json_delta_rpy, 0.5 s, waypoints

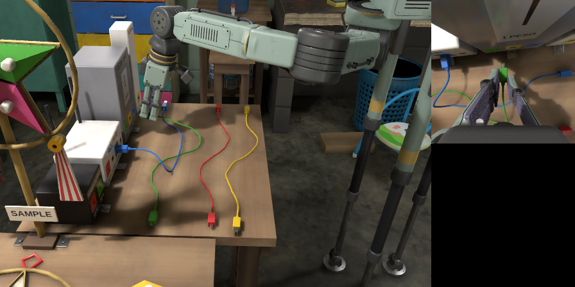R 784 103 880, 27 0 -96, -11 -99 -2, 14. Base. Camera 579 1016 1387, 3 -83 -55, -100 -4 0

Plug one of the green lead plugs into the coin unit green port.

{"arm": {"position": {"x": 7.9, "y": 17.1, "z": -23.6}, "rotation": {"roll": -0.1, "pitch": 0.1, "yaw": 7.0}, "grip": 0.00}, "base": {"forward": 0.1, "left": 0.0, "turn_left": 0.0}}
